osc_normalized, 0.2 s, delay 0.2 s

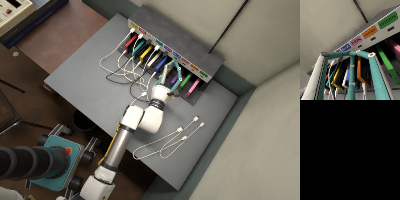R 613 -484 146, 100 -4 -6, -7 -38 -92, 0, tips 0 -5 196, 0 -1 195, 2 9 197. Base. Camera 180 -464 841, 32 3 -95, 33 -94 8

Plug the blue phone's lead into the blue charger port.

[0.000, 0.000, 0.000, 0.000, 0.000, 0.000, 1.00, 0.000, 0.000, 0.000, -0.008, -0.008, -0.003, 0.007, -0.006, 0.000, 0.000, 0.000, 0.000]
